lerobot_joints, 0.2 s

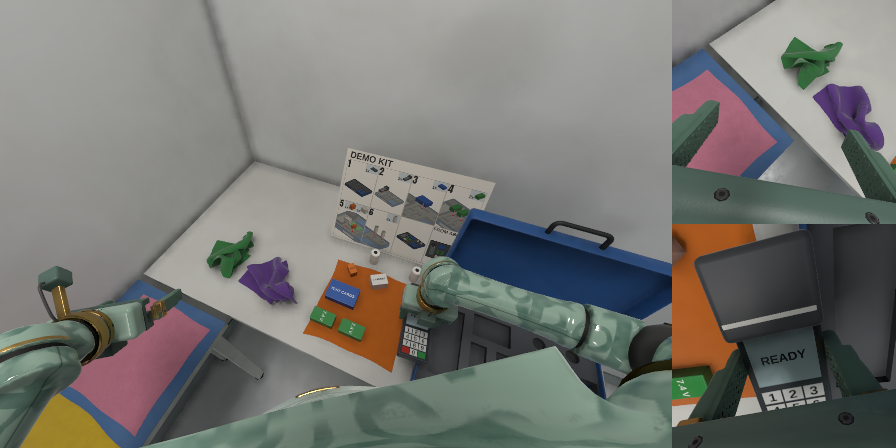R joints 9 47 -49 111 64 -95 108, 274 -259 90, 1 -1 -100, -49 -87 0, 66. L joints -19 37 -2 141 41 -88 56, 353 298 278, 67 0 -74, -1 -100 -1, 110. Torso joints 518. Base. Head -12 52. Camera 95 -15 749, 61 -12 -78, -20 -98 0
{"right_j1.pos": 8.7, "right_j2.pos": 47.4, "right_j3.pos": -48.9, "right_j4.pos": 111.4, "right_j5.pos": 63.7, "right_j6.pos": -94.8, "right_j7.pos": 107.6, "right_grip.pos": 60, "left_j1.pos": -19.2, "left_j2.pos": 36.7, "left_j3.pos": -2.1, "left_j4.pos": 141.3, "left_j5.pos": 40.5, "left_j6.pos": -88.4, "left_j7.pos": 55.7, "left_grip.pos": 100, "t1.pos": 517.6, "forward.pos": 0.0, "left.pos": 0.0, "turn_left.pos": 0.0, "pan.pos": -11.5, "tilt.pos": 51.6}

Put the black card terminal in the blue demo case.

{"right_j1.pos": 5.0, "right_j2.pos": 52.9, "right_j3.pos": -47.1, "right_j4.pos": 113.9, "right_j5.pos": 63.2, "right_j6.pos": -90.2, "right_j7.pos": 106.7, "right_grip.pos": 54, "left_j1.pos": -19.2, "left_j2.pos": 36.7, "left_j3.pos": -2.1, "left_j4.pos": 141.3, "left_j5.pos": 40.5, "left_j6.pos": -88.4, "left_j7.pos": 55.7, "left_grip.pos": 100, "t1.pos": 517.6, "forward.pos": -0.1, "left.pos": 0.0, "turn_left.pos": 0.0, "pan.pos": -11.5, "tilt.pos": 51.6}
